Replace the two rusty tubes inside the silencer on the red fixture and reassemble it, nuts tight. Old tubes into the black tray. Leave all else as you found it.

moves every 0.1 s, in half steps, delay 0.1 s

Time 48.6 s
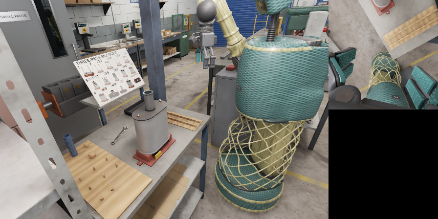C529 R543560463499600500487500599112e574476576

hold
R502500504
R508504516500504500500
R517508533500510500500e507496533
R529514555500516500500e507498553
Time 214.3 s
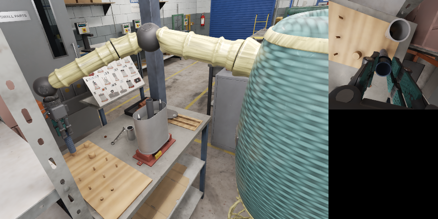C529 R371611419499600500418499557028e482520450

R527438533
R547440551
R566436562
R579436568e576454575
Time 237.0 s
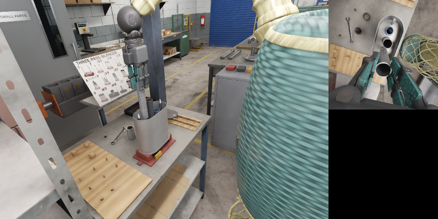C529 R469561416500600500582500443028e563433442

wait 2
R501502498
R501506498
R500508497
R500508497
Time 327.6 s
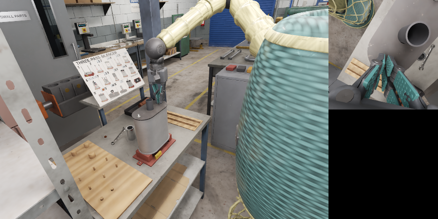C529 R487590440500600500410499544006e580486499

R500498497500600500500
R500498497500602500500e494468481
R500498497500604500500
R500498497500606500500e492466477
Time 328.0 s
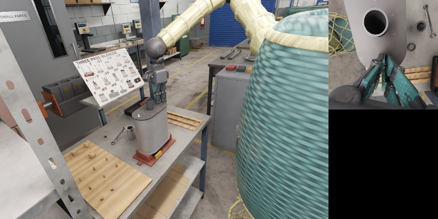C529 R487590440500600500466499594006e578479495

R500498497500606500500
R500498497500608500500e489460472
R500500497500486500500
hold
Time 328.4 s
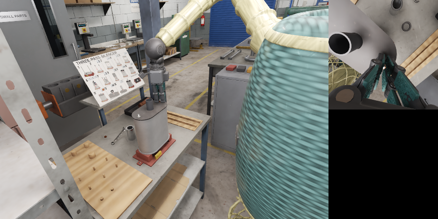C529 R487591440500600501525499597007e577475493

hold
hold
hold
R500500497500500500500
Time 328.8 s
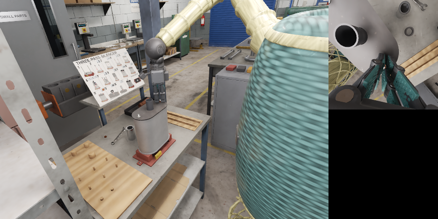C529 R487590440500600501501499600006e578476493

hold
hold
hold
R500500497500504500528
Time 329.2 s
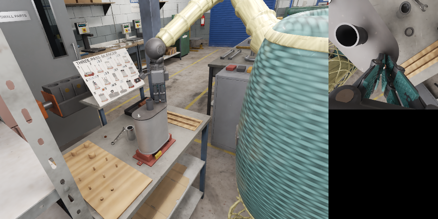C529 R487590440500600501499499600006e578476493

hold
hold
hold
R501496498
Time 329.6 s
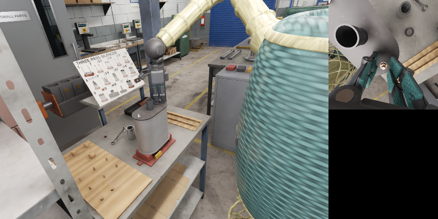C529 R486591440500600501500499600032e577476493

R500480500500508500500
R499458502500510500500
R489454502e514490495
R476464502
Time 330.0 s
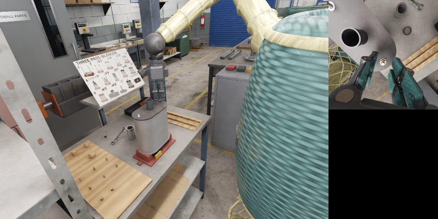C529 R486585440499600501505499600034e580474492

R451486508
R426504514500502500500
R406522519e417504487
R396532522500502500500e404516488
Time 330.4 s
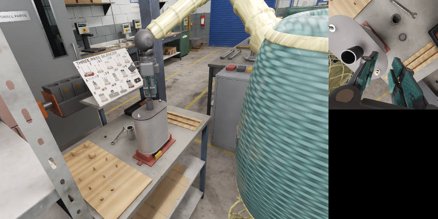C529 R474583442500600501506499600034e573472490

R392544524e399520484
R390548522499502502500e400526482
R393552522499504502500e402534484
R396554522500504503500e406538482
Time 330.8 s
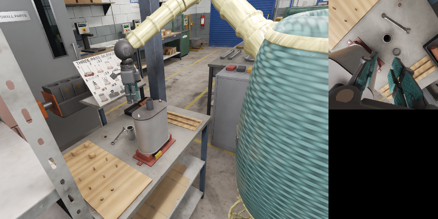C529 R447593448501600500508500600034e545479485

R396560522e407544480
R396562522500502503500e410550480
R400564522500504503500e413556479
R403568519e415562476
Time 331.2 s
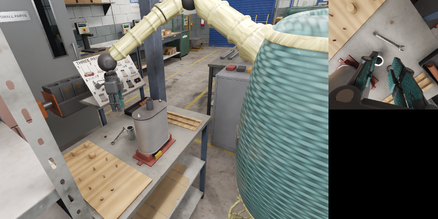C529 R427605453501600500510500600034e529487482

R407574520500502503500e419568474
R413580519500502503500e422574474
R425586516500502503500e432574477
R443588512500502503500e443572479
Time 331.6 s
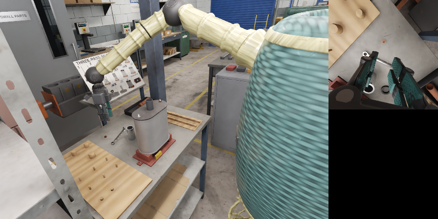C529 R407621457501600499511501599034e511502476

R466578509e461558485
R485560504e478540493
R497534500e491520498
Re499506502
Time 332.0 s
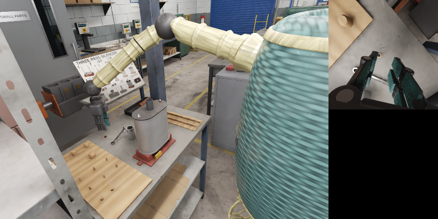C529 R401637459501600499512501599034e501515473

R501500498502502501500
hold
hold
R501514496500476500487
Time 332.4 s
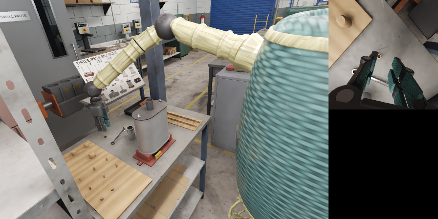C529 R400638459500600500513500599034e500516472

R500528490500452500500
R498540486500438500500e495540506
R496544485500434503500
R498544489499452502500
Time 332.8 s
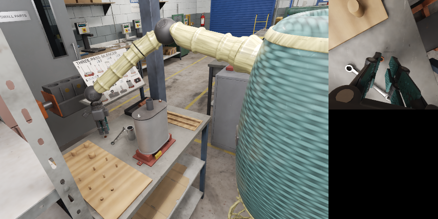C529 R400646456500600500470500595021e499523473

R499534494500474500500
R501520496502488501500
R500506497
hold
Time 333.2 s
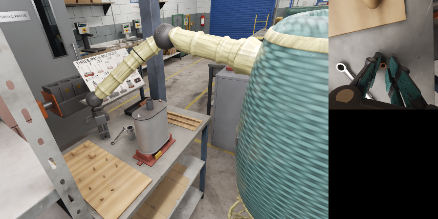C529 R400650455500600500458499591021e498526473

hold
R500502500498500499490
R500502500498500499490
R500502500500502500481
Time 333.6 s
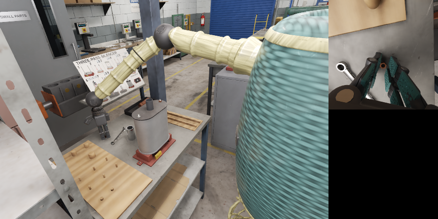C529 R400650456500600500458500591012e498526473

hold
hold
hold
R501486498
